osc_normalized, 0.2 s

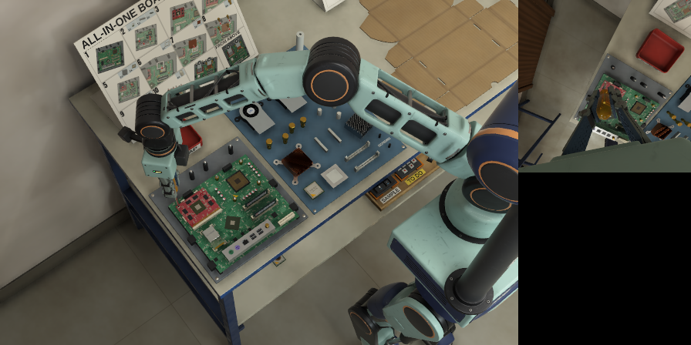R 503 429 138, 0 1 -100, 70 -72 -1, 18. Base. Camera -184 678 1521, 38 -27 -88, -61 -80 -2

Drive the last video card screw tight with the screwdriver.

[0.000, -0.002, -0.016, 0.000, 0.000, 0.000, 1.00, 0.000, 0.000, 0.000]
